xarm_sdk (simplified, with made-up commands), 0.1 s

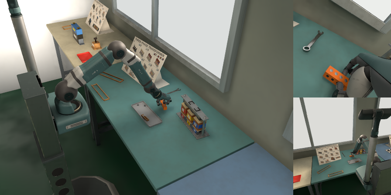R 675 8 876, 4 18 -98, 96 -27 -1, 9, tips 18 30 106, 18 63 108, 6 45 63. Base. Camera -128 -1201 1994, 39 71 -59, 87 -49 -1
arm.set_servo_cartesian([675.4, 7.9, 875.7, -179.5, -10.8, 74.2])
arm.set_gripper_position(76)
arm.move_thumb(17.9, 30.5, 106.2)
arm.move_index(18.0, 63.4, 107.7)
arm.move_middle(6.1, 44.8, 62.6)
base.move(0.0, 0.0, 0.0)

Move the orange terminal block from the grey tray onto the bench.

arm.set_servo_cartesian([674.8, 7.4, 876.3, -179.9, -10.7, 74.1])
arm.set_gripper_position(0)
arm.move_thumb(18.5, 36.4, 103.9)
arm.move_index(18.9, 57.6, 105.3)
arm.move_middle(6.1, 44.4, 63.0)
